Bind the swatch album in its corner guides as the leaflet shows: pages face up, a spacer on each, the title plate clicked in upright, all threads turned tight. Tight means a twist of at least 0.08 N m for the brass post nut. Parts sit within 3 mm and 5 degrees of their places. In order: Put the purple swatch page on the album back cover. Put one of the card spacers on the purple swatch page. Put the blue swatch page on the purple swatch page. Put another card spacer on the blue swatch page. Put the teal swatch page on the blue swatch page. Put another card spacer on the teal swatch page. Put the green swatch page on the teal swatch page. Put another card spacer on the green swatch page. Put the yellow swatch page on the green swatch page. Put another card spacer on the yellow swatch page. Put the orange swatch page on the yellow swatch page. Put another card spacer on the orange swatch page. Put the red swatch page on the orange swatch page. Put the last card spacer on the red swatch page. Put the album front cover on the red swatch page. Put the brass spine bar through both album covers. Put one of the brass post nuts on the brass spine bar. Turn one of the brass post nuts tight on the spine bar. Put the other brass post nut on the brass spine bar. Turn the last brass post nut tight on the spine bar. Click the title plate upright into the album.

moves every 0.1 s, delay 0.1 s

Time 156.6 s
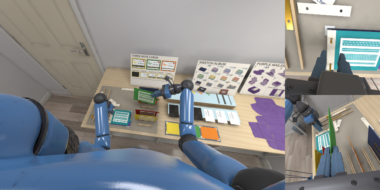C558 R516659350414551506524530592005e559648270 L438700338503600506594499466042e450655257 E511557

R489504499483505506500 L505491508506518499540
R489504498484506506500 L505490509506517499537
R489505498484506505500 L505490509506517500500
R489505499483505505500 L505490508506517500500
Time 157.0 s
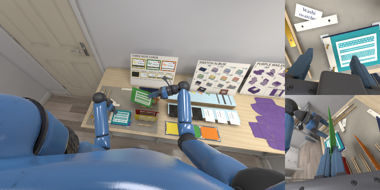C558 R512660350411545501527552581005e558648271 L440696341506599513584502445092e450655256 E511557

R489504499483505505500 L505490508507517500500
R490504499484506505500 L505489508507517501500
R490504499485506505500 L505489507506517501500
R491504499486504505500 L506489508507517501500
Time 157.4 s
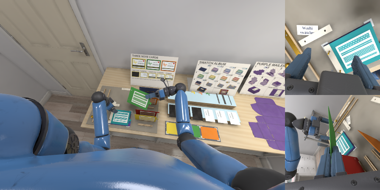C558 R507663350407538498528573562005e557647271 L442692344510597521566509425094e450655256 E511557

R494503499490503503500 L506489508507517502500
R497501500495502502500 L506489507507517502500
R499500500498501501500 L505488507508516502500
L505488506508516502500
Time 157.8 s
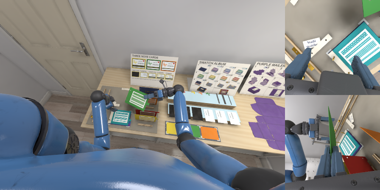C558 R505664350406533497527582551005e557647271 L445686348514595529541521411094e450655256 E511557

L505488506507517503500
L505488506507516504500
L506488506508516503500
L506488506508516503500
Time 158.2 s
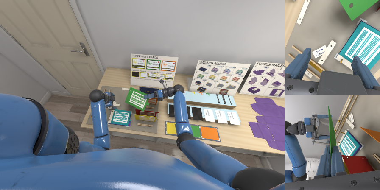C558 R505664350406533497527582551005e557647271 L448681351518591536516534407094e450655256 E511557

L505487506508516504500
R498500500 L506487505509516504500
R492501501 L506487505509515505500
R483502503 L505487505508515505500
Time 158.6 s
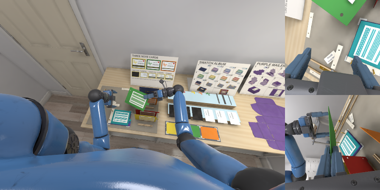C558 R504664350406533497527582551005e557647271 L450676353521588542494544411094e450655256 E511557

R472504507 L505487505509515505500
R463505509 L505487504509515505500
R459505510 L505488503508513504500
R460506509 L504490503506511504500
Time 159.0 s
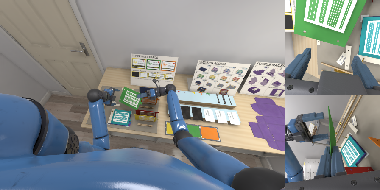C558 R490666353406533497527582551005e553646274 L452670355525584548470554421094e450655256 E511557

R464505508 L503494502504507503500
R470503507
R482502504
R492501502 L500499500500500500500
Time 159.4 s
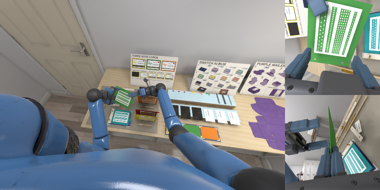C558 R476668356406533497527582551005e547643280 L453668356526582551462557427094e450655256 E511557

hold
R500499500
hold
hold
L501503501500501499500
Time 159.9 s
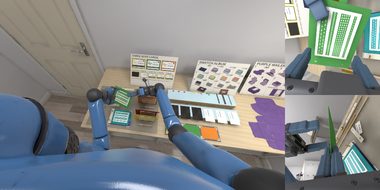C558 R474668357406533497527582551005e546642280 L453668356526582551462557427094e450655256 E511557

L502506503501501498500
L503509506501502497500
L504511508501502497500
L503510507501501498500
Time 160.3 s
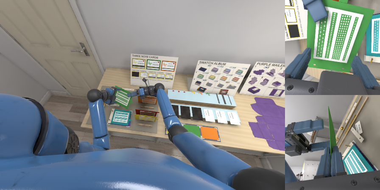C558 R474668357406533497527582551005e546642280 L454672359531580551462559429094e450655256 E511557

L503507505501501498500
L502504503
hold
L500500500
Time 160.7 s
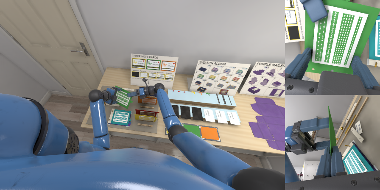C558 R474668357406533497527582551005e546642280 L455674360533579551463561430094e450655257 E511557

L500500500500500500476
hold
hold
hold
hold
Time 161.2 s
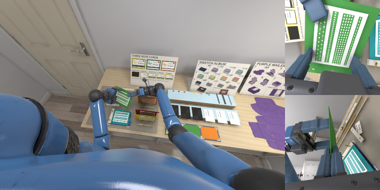C558 R474668357406533497527582551005e546642280 L455674360533579551463561430087e450655257 E511557

hold
hold
hold
R500499500500500500517
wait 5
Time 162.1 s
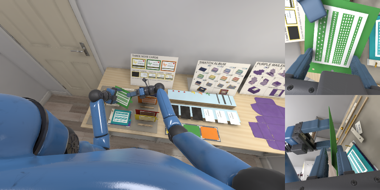C558 R474668357406533497527582551022e546642280 L455674360533580551463560430087e450655257 E511557

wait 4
R505498500
R514495500
R523493499501499500500 L500503497498499501500
R531492496503499499500 L499509493494498502500
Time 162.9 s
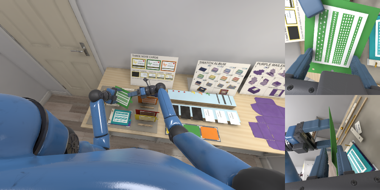C558 R479667357406533497527582551022e548643279 L455674360533580551463560429087e450655256 E511557

R534495491507498498500 L498516487490496502500
R532500484511496497500 L497521482487494503500
R529503479514494495500 L496524479485493504500
R528505477516494495500 L494524478484493505500
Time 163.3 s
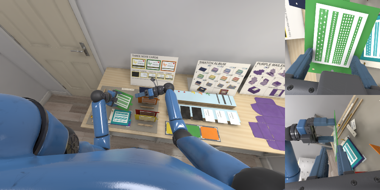C558 R493665352407537498528573562022e553647272 L454682354526588539466546418087e450655256 E511557

R528506476517494495500 L493522477484492506500
R528505476516494495500 L493520476485491507500
R528505477516494494500 L493517476486492507500
R528506477517494494500 L492515476486491507500
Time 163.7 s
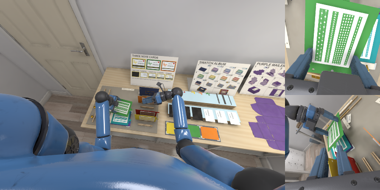C558 R506668341411545501527552581022e556652260 L451692343513597520474522406087e450655255 E511557

R528506477517494495500 L493515477487491507500
R528505477516494495500 L493514480489493507500
R528505477516494495500 L495513485492495505500
R528505478517494495500 L498512492496497502500
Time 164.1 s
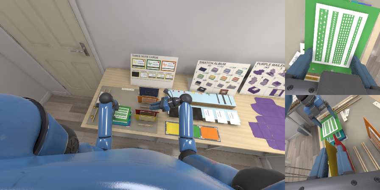C558 R517670332414551505524530592022e557654251 L448698335502600504484504401087e450655254 E511557

R527506478516494494500 L499509497498499501500
R526507479515494495500 L499504500
R520512483513495496500
R512518489508497497500 L500500500
